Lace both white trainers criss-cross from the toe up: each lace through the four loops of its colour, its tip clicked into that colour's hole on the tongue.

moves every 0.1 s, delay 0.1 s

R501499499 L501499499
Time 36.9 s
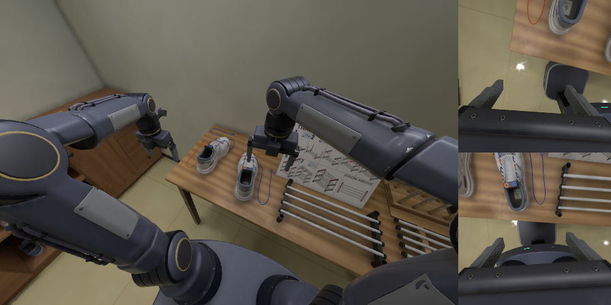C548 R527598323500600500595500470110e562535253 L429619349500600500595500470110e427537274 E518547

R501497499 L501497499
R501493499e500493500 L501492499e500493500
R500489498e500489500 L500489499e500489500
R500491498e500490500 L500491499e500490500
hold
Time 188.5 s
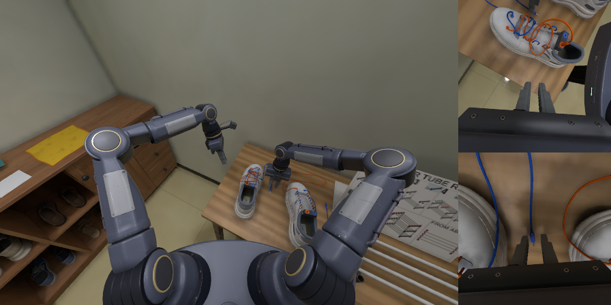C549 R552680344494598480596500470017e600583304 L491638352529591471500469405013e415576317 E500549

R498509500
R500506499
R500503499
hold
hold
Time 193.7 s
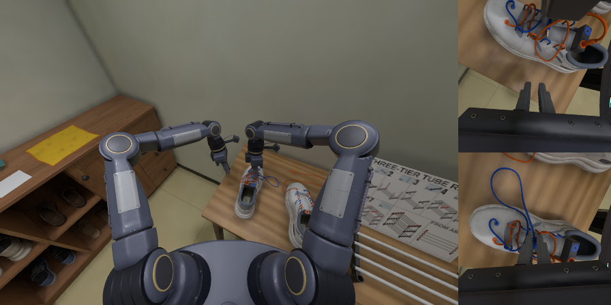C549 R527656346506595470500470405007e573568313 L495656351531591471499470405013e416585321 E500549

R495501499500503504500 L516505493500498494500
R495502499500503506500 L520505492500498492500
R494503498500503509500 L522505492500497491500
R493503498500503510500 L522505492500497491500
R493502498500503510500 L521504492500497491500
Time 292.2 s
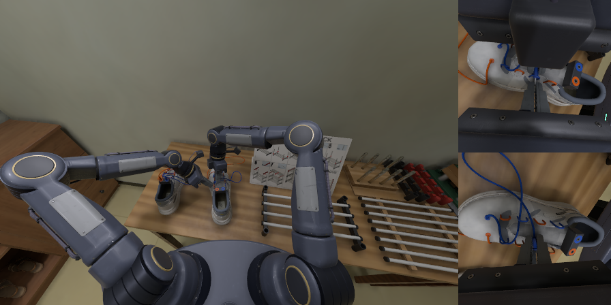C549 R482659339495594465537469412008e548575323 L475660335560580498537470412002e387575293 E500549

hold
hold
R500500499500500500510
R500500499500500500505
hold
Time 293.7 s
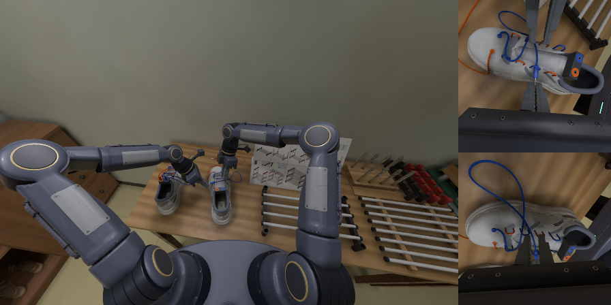C549 R490656343482590461537469412013e560576322 L470659334548587490537470412002e395565293 E500549

L482488497495505514500
L477485495495504512500
L476482495499505510500
L480481498504507508500
L481478500509510508500
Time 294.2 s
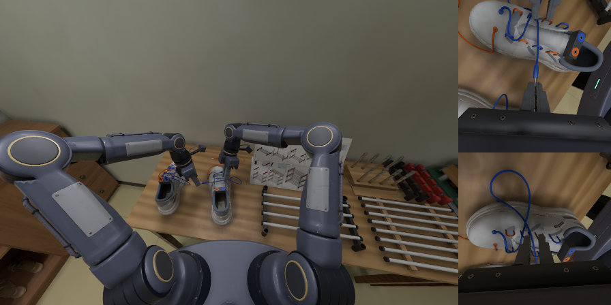C549 R491657343481590461537470412013e561576322 L460653332526594480536471411002e401558291 E500549

L480476501510512508500
L478474502511514508500
L478474502511514509500
L474472501510512508500
L467469499509509506500
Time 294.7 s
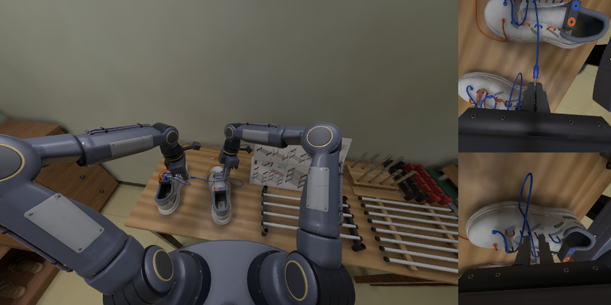C549 R491657343481590461537470412013e561576322 L449640333509599493519492402002e404548278 E500549

L461467497508506503500
L458466495508505501500
L457466495507504501500
L457465495507504501500
L457465495507504501500
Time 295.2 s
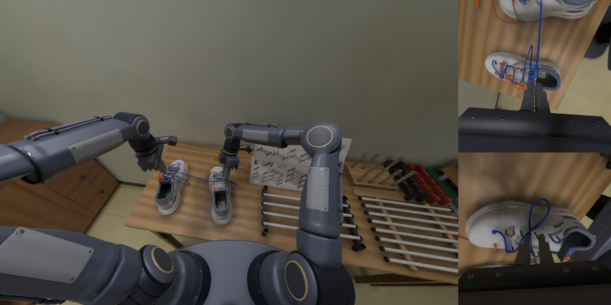C549 R491657343481590461537470412013e561576322 L429624332504600508507507401002e411539256 E500549

L456464495508504501500
L458466495507504501500
L459467495507504502500
L465472496505503501500
L476480496
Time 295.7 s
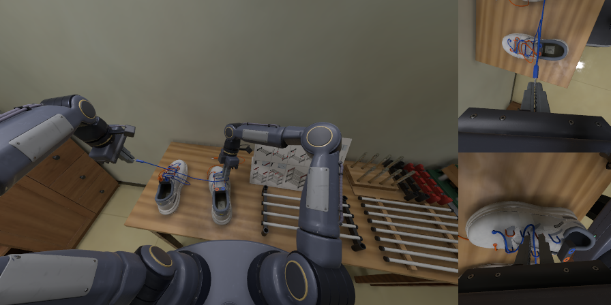C549 R491657343481590461537470412013e561576322 L406606330503598520500520402002e423534243 E500549

R502492502 L486489498
R504482506e503498498
R507470512
R509463515 L501499498
R507467512
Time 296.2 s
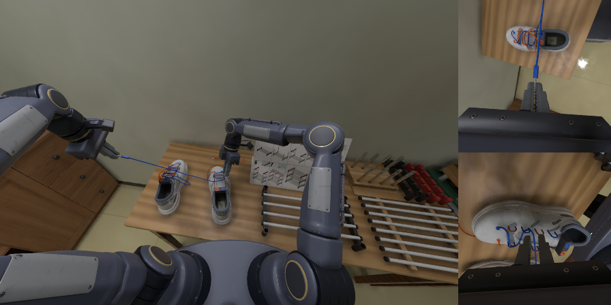C549 R492650346481590461537470412013e562575321 L399600330503598522499522402002e423534243 E500549

R504483505
L501499499
R501500499
hold
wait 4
R501499499500498501500 L505501502501498499500
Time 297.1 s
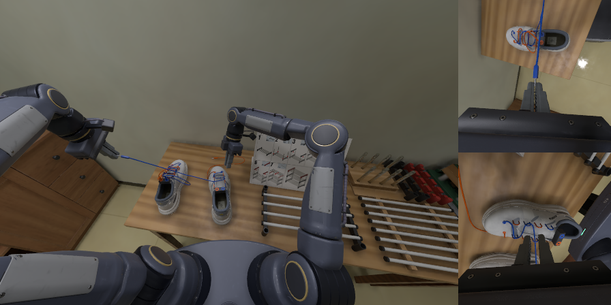C549 R494642349481590461537470412013e561572320 L399600330503598522499522402002e423534243 E500549

R502499498501496503500 L512504505500495498500
R504499497503492504500 L521509509500490496500
R505498496504489505500 L529512513500485494500
R505497496504487507500 L534514515499483493500
R506498496504486507500 L535515516499482493500
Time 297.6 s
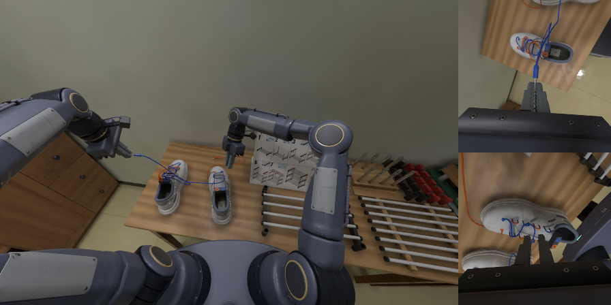C549 R495641348480590462549476417013e563572320 L409605334506597522516521404002e421534245 E500549

R506498496504486507500 L537516517499482492500
R506498495504486507500e512504499 L537515517499481492500
R506498496505486507500 L534517516499481492500
R506498496505486507500 L531518515499481493500
R506497496505486507500 L527521515499481494500
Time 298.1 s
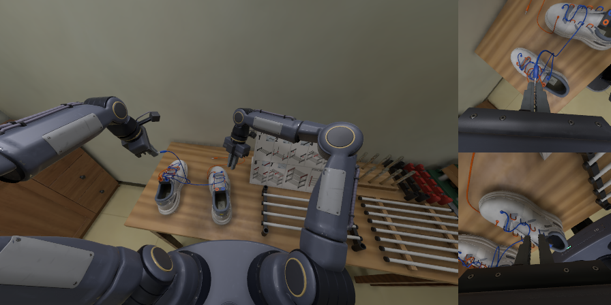C549 R498641347478591464571489431013e569573318 L426614343511597523549515414002e413537253 E500549

R506498496504486506500 L524523514499481495500
R505498496504486506500 L522525513499480495500e487511526
R505498495504486506500 L521525513499480495500
R506498495505486507500 L520525513499480495500
R506498495505486507500 L520525512499481495500
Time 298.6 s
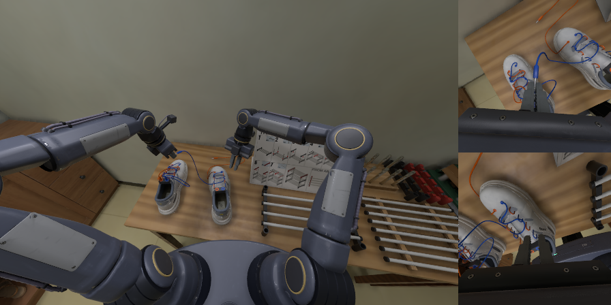C549 R500640345477591465587503450013e574573317 L438626351512596524576507436002e406542266 E500549

R506498496505486506500e511505498 L519526511499481495500
R506497496505486506500 L518527508500480496500
R506498496505486506500 L515529503500480498500
R506498495505486506500 L512531498500480499500
R505498495505486506500 L509532495500480499500
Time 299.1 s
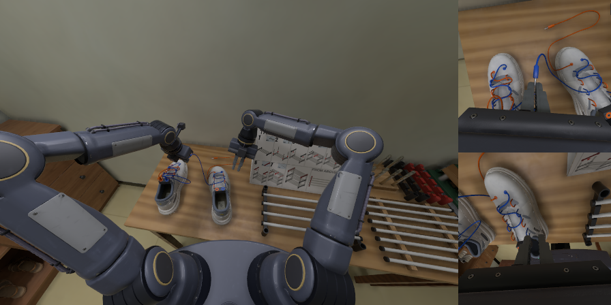C549 R503639343475591467595517474013e579575315 L447641355509596527594501465002e407546279 E500549

R505497495505486506500 L508535492500480499500
R506497496505486506500 L507535490500481500500
R506498496505486506500 L506535488501483500500
R506498496505486506500e510507498 L507535484502486500500e517505520
R505498496506486506500e510507498 L507536479503489500500e520505520
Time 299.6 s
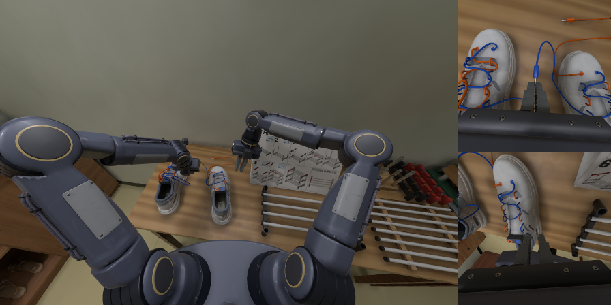C549 R506638341473591469596529501013e584576313 L451659351500596529600501497002e414548289 E500549

R505498496506486505500e509506498 L507535476504492500500e523505520
R505498495505486505500 L506535475504494500500e523507522
R505498495505486506500 L505532476503496500500
R506498496506486506500 L504528480502497500500
R505498496506486505500 L503520485
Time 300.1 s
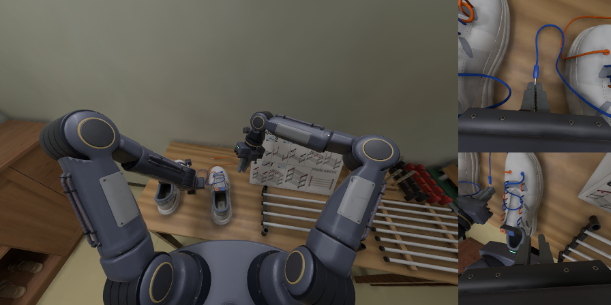C549 R509638340471591471589537528013e589578312 L454677339496594534600501508002e425552300 E500549

R505498496506486505500 L502514490501499500500
R505498495505486505500 L501508494
R506498495505486505500 L500505496501499500526
R505497496506486505500 L500502498
R505498496506486505500 L500500499500500500500
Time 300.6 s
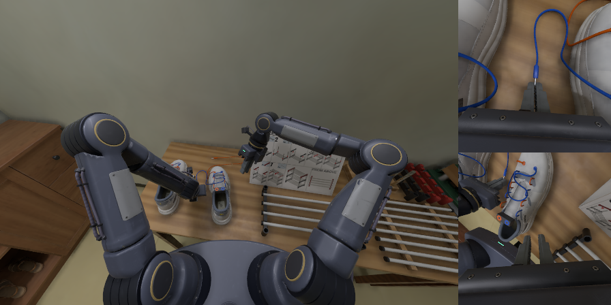C549 R512637338470591473574541553013e593580309 L455683336496593535599501510002e424558306 E500549

R505498496506487505500e509509498 L500496499
R505498495506486505500 L499492500498500500500
R505498495506487505500 L498491502494500500500
R505498496506487505500 L499492505490500499500
R505498497506487505500 L500494508487500498500e494499497
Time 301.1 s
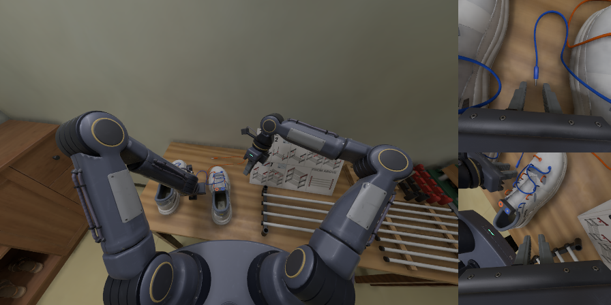C549 R514636336468591475555540573013e598583308 L454681336496595530599501510028e426555304 E500549

R504498496506487504500 L500496508484500498500e481510503
R504498496506486504500 L498498507482500498500e476517508
R505498496506486504500 L500497506481500498500
R505498496506487505500 L500496507481500498500
R505498495506487504500 L500496507481500497500
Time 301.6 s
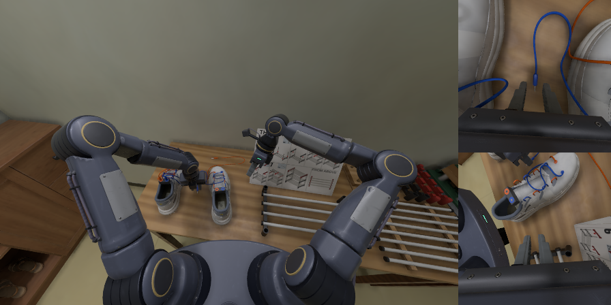C549 R517635335466591477532534588013e602586306 L454679341499600500599501510028e419559305 E500549

R504498496505490503500 L499497505484501498500
R502498497503492502500 L499497504488501498500
R501499498502496501500e502507501 L500498502493500499500
hold
hold
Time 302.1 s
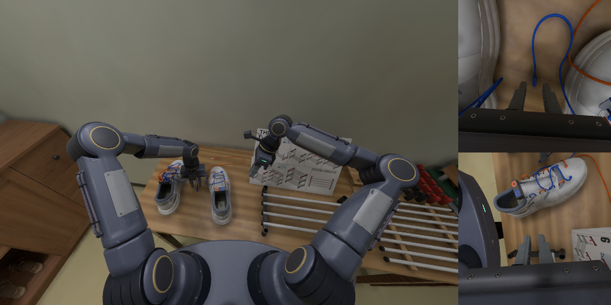C549 R518635334465591478518529594013e604589304 L454678344502598479599500510028e414568311 E500549

L500499499
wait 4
L499500500
hold
L499499499
hold
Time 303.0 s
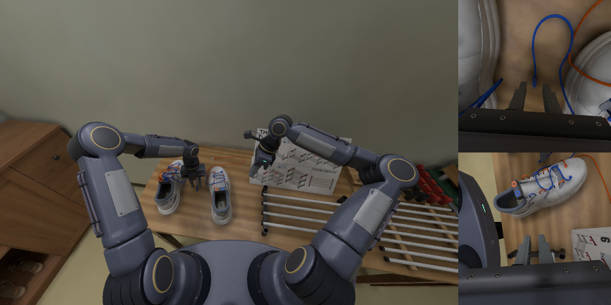C549 R518635334465591478518530594013e604589304 L454678344502598479600500510028e414568311 E500549

L500501499500500500489
L500506499500498500500
L500510500500496500500
L500513500501496500500
L500513500501497499500
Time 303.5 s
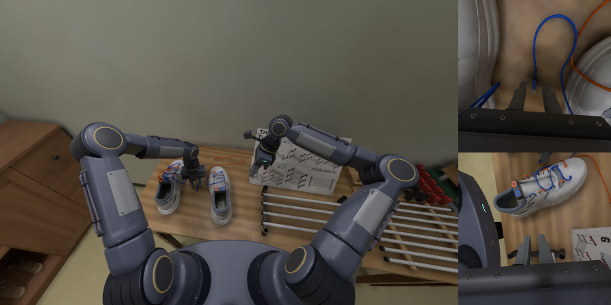C549 R518635334465591478518530594013e604589304 L454681344503598479599500513024e415569312 E500549

L500509499
L499504499
hold
hold
L500500499500500500483
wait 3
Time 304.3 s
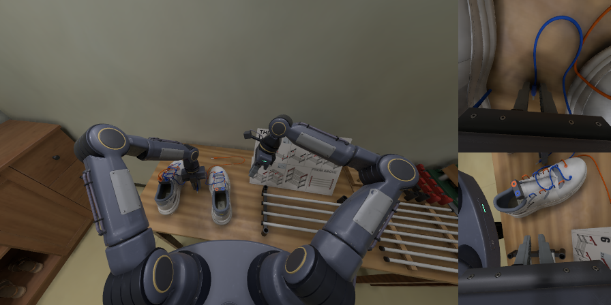C549 R518635334465591478518530594013e604589304 L454684344504598479599499515017e415571314 E500549

hold
L501500499500500500500
hold
L500497499500498500500
L500492498499495500500
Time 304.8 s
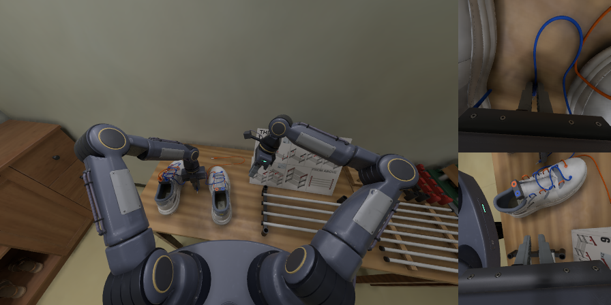C549 R518635334465591478518530594013e604589304 L454684344503598479599500515008e415571314 E500549

L500483497498491499500
L501476496497487499500
L502473494497483500500
L504473491498481501500
L505475489500481501500
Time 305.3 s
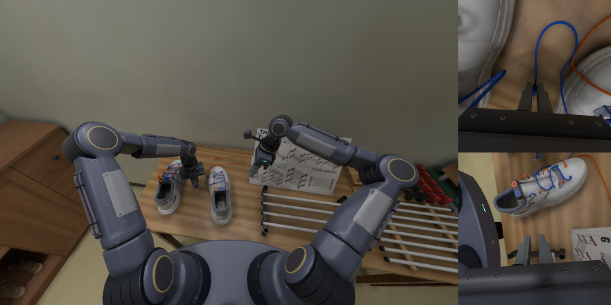C549 R518635334465591478518530594013e604589304 L454675343508597477594500533008e414566309 E500549

L506477487502481502500e499480481
L506478486503481502500
L506479486502481502500
L506479487502481502500
L507479487502481502500
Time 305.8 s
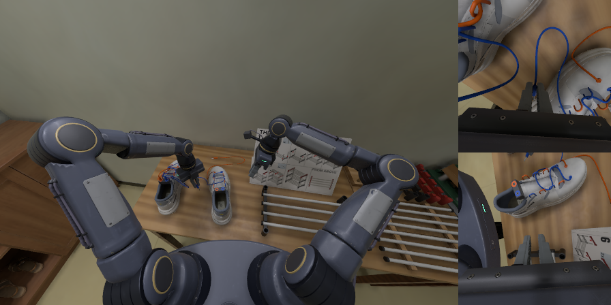C549 R518635334465591478518530594013e604589304 L457664337512598483577501563008e414555299 E500549

L507479487502482501500
L507479487501482501500
L509481491500483504500
L513485496497484506500
L517490501494486509500
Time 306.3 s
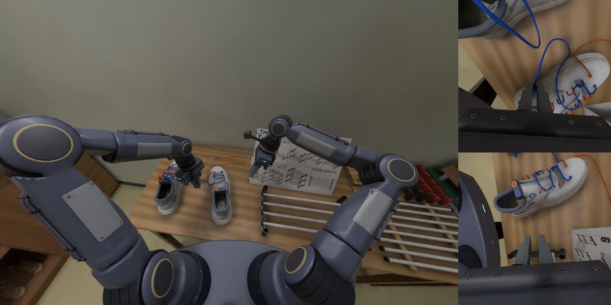C549 R518635334465591478518530594013e604589305 L461653331512599490552502585008e418546288 E500549

L521492505492487511500
R499503499 L523493507492489513500
R498507499 L522494508492489513500
R495516498500500501500 L522496507493490512500
R493523498 L522500505495492510500
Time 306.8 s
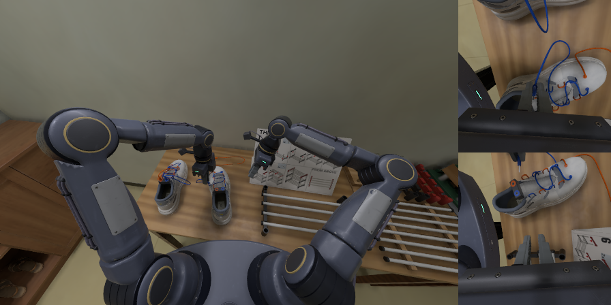C549 R518636334465591478518530594013e604590305 L471649334496598478529522593008e431548297 E500549

R493528498 L520505502497495507500
R493529499 L517510499
R494524499e498515507 L512510497500499501500
R495517499500500500500 L508507497
R497508498 L504504498
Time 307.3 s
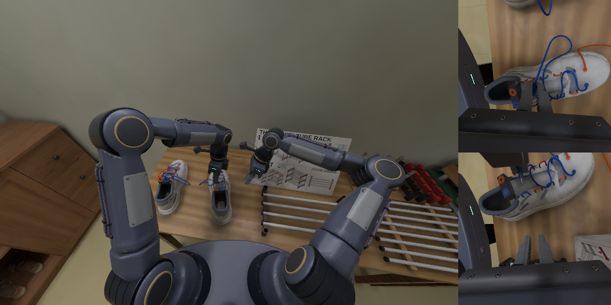C549 R515650333464591478518530594013e603596308 L481652335488595472519530594008e442552305 E500549

R499503499 L500501499500500499500
hold
L499499499
hold
R499499499
R496500498500500501500 L501500499
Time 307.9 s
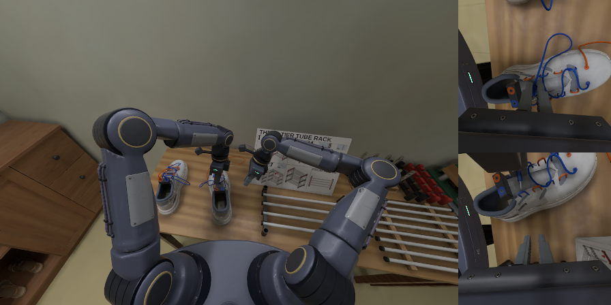C549 R514652333464591478518530594013e603598308 L482653335488595472518530594008e442553305 E500549

R491501497501500503500 L503501499499499499500
R485503496501501506500 L504501498499498497500
R479504497502502508500 L504502497499498495500e491504504
R476505497502503508500 L505503497499498492500e487504503
R475505496502503509500 L505503497498497490500
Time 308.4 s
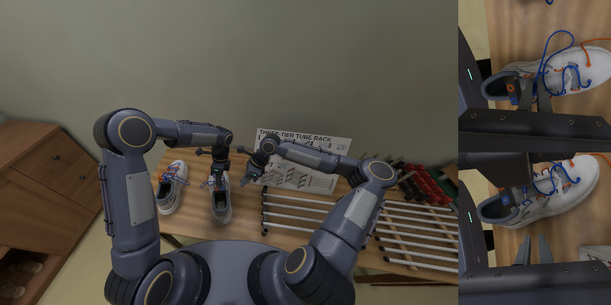C549 R508654333457588479517530594013e603601309 L484654334492595471518530594008e441554306 E500549

R477505496501503509500 L506502497498497490500
R480504497501503507500e499516504 L506502497498497491500
R484503498501502506500e497512504 L506501497499498493500
R487502498501501505500e499507502 L505501498499498495500
R492501498501501503500e500506501 L503500498499499497500
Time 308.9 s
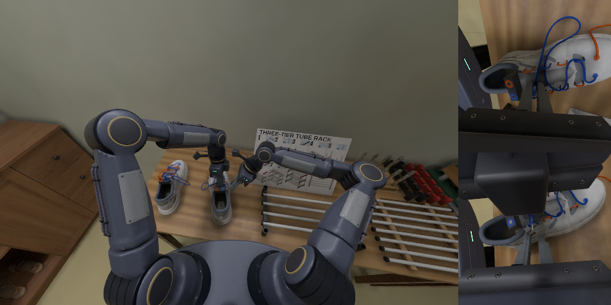C549 R498656331445582484518530594013e602607311 L487655333509594468518530594008e435555307 E500549

R495501498e500504501
R497500499
hold
hold
R500500499501500501487
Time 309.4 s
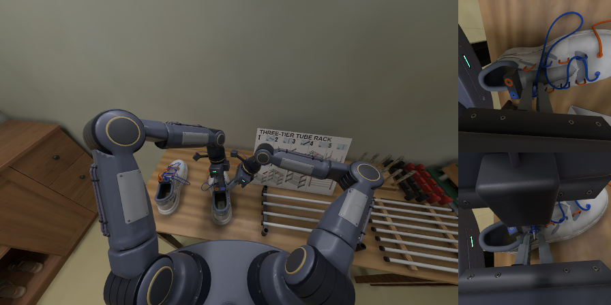C549 R495656331443581485518530594013e602608312 L488655333512594467518531593008e435556307 E500549

hold
R500499499500500500500
hold
hold
hold
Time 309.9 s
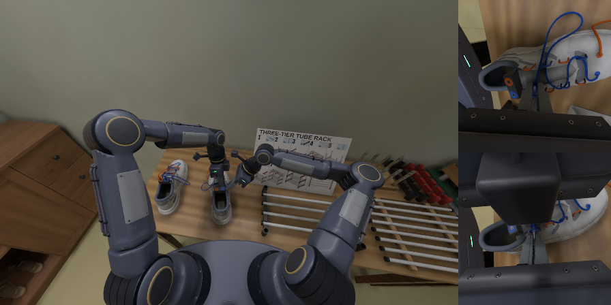C549 R495657331442580485517530594002e602608312 L488655333512594467518531593008e434556307 E500549

L499500499501500500510
L499500499501500500505
L499500499500500500500
hold
hold
L500499499
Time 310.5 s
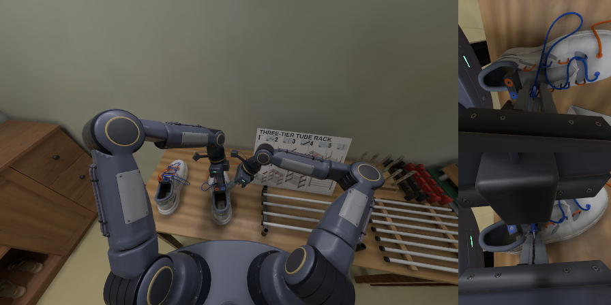C549 R495656331442580485517530594002e602608312 L488655333512594467518530594018e434555307 E500549

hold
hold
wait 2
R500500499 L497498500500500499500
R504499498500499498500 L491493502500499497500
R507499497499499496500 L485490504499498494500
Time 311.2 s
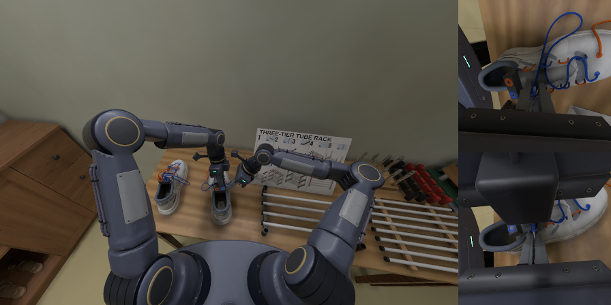C549 R495656331442580485517530594002e602608312 L487655333512594467518530594013e434555307 E500549

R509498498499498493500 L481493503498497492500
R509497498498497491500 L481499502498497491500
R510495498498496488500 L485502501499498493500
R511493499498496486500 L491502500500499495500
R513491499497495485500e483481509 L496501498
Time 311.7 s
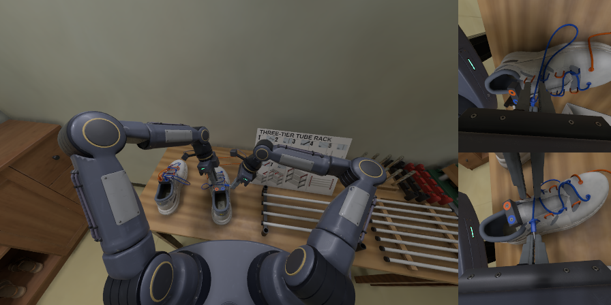C549 R500655331454587481518530594002e600602313 L479653335525591466518530594013e424555304 E500549

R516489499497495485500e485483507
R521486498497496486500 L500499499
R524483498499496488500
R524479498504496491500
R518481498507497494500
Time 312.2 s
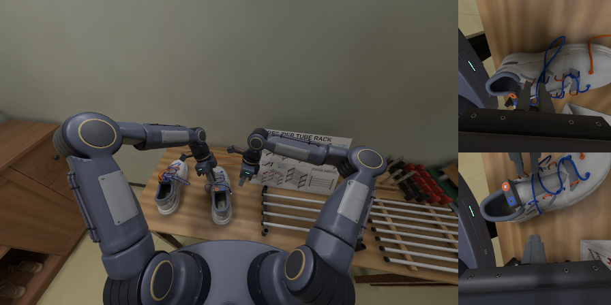C549 R510649330478594474518530594000e594591314 L478653335527590466518530594013e423556304 E500549

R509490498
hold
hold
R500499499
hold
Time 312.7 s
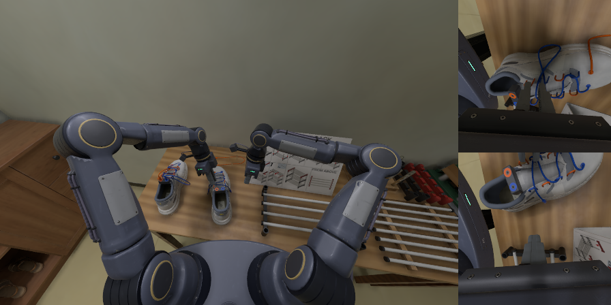C549 R514645330484597480517523596000e595586311 L478653335527590466518530594013e423556304 E500549

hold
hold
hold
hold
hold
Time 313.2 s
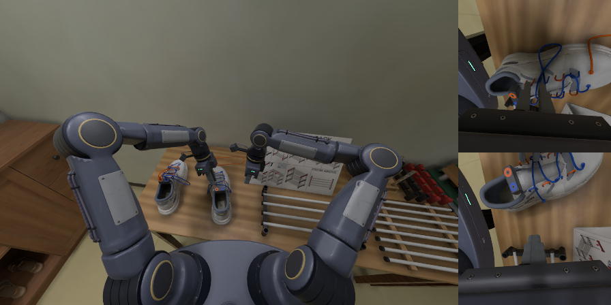C549 R514644330484597480517523596000e595585311 L478653335527590466518530594013e423556304 E500549

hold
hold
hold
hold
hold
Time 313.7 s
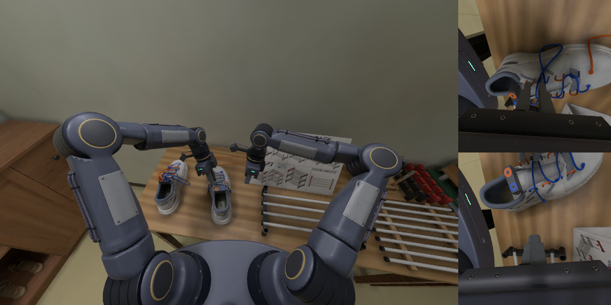C549 R514645330484597480517523596000e595585311 L478653335527590466518530594013e423556304 E500549

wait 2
R498504500502499500520
R496511502503497500500
R493520504505495499500
R490527505507494499500
R488530505507493499500e490514513
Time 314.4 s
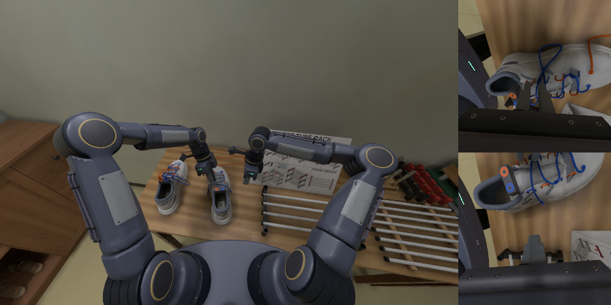C549 R513649331485597483513519597000e594587312 L478653335527590466518530594013e423556304 E500549

R489531505506494500500e490517513
R490529504505496500500e492516511
R491525502503498500500
R492523501502499500500
R493520500
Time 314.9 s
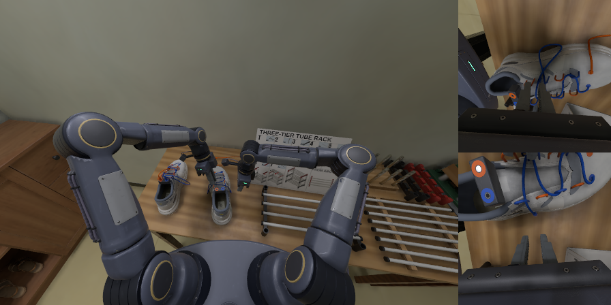C549 R507665334487599491504510599020e589594318 L478653335527590466518530594013e423556304 E500549

R495515500
R497510499500500500500
hold
hold
hold
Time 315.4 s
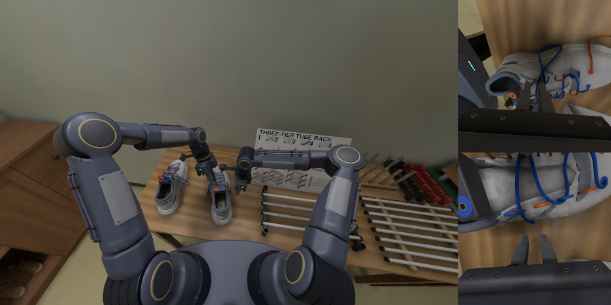C549 R505672334487599491504509599020e587597320 L478653335527590466518530594013e423556304 E500549

hold
R497501500
R494502500
R491503499
R489503499e491506506
R490503499e491507506
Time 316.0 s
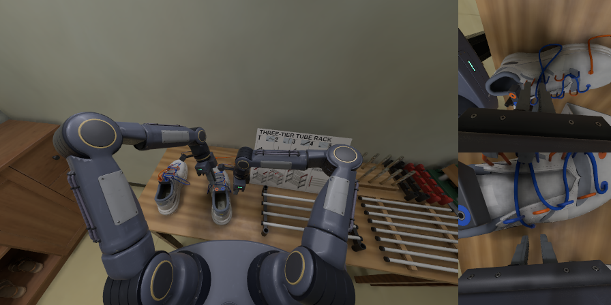C549 R503673334487599491504509599020e585598322 L478653335527590466518530594013e423556304 E500549

R492502499
R494501499
R496500499
R498500499
hold
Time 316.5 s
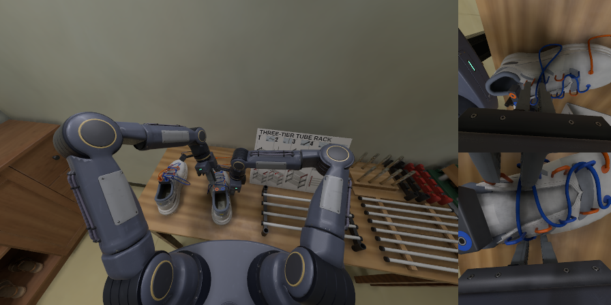C549 R499674334487599491504509599020e582600324 L478653335527590466518530594013e423556304 E500549

R500499499501500500480
R500499499
hold
hold
hold
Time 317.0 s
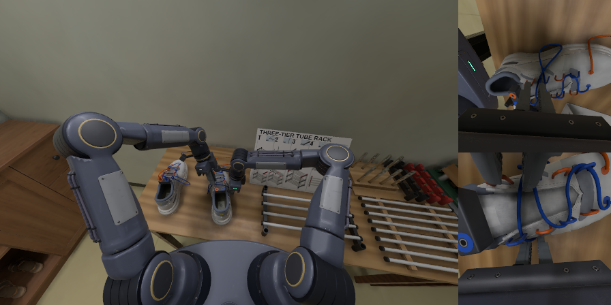C549 R499674334487599492504508600008e581599324 L478653335527590466518530594013e423556304 E500549

hold
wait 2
R504497499
R508493500
R515488499500500499500
R522483497501501497500
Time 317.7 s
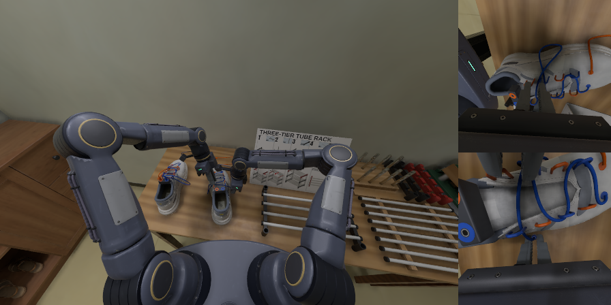C549 R501672334487599492504508600008e583598323 L478653335527590466518530594013e423556304 E500549

R529477494502502493500e514478486
R534473491503503489500e511472484
R536469489504503487500e508468482
R538467488503503486500e507464479
R537464491501502486500e506467479
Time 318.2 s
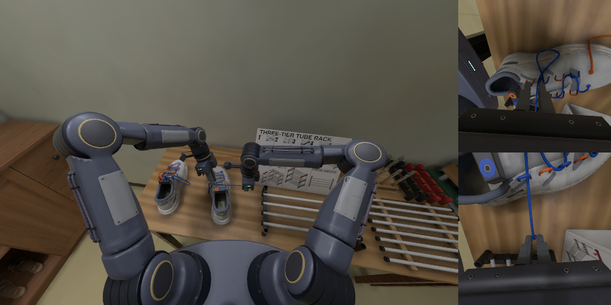C549 R517659331503600497509502600008e589586315 L478653335527590466518530594013e423556304 E500549

R537461493500501486500e504469479
R537459494499500486500e504472478
R538460495499500487500e505474476
R539461495499500488500e507476473
R540463495499500489500e504471468
